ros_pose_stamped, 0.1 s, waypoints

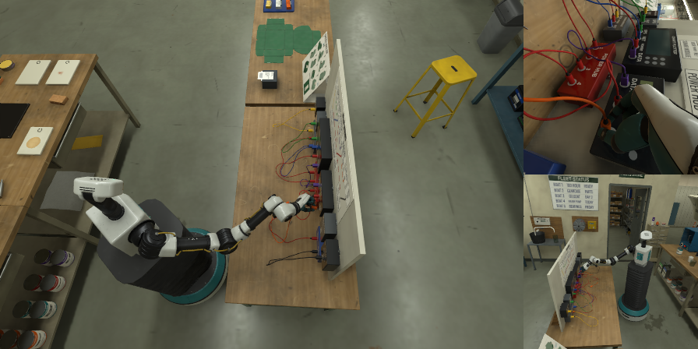R 680 -546 199, 42 -64 -64, 83 55 0, 3, tips 19 34 124, 16 58 125, 6 45 63, -10 43 56, -22 42 50. Base. Camera 160 -759 1562, 31 35 -88, 68 -73 -5
pose: {position: {x: 0.6798, y: -0.5462, z: 0.1987}, orientation: {x: 0.428, y: 0.798, z: -0.202, w: 0.373}}
gripper: {position: 0.0031}
thumb: {thumb_x: 0.0194, thumb_y: 0.0336, thumb_z: 0.1243}
index: {index_x: 0.0158, index_y: 0.0583, index_z: 0.1249}
middle: {middle_x: 0.0062, middle_y: 0.0452, middle_z: 0.0626}
ring: {ring_x: -0.0099, ring_y: 0.0427, ring_z: 0.0557}
little: {little_x: -0.0218, little_y: 0.0417, little_z: 0.0504}
base: {forward: 0.0000, left: 0.0000, turn_left: 0.000}

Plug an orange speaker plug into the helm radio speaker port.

pose: {position: {x: 0.6756, y: -0.5447, z: 0.1987}, orientation: {x: 0.428, y: 0.799, z: -0.200, w: 0.373}}
gripper: {position: 0.0000}
thumb: {thumb_x: 0.0199, thumb_y: 0.0686, thumb_z: 0.1074}
index: {index_x: 0.0228, index_y: 0.0247, index_z: 0.1059}
middle: {middle_x: 0.0061, middle_y: 0.0453, middle_z: 0.0626}
ring: {ring_x: -0.0095, ring_y: 0.0415, ring_z: 0.0567}
little: {little_x: -0.0211, little_y: 0.0407, little_z: 0.0511}
base: {forward: -0.0003, left: -0.0002, turn_left: 0.000}
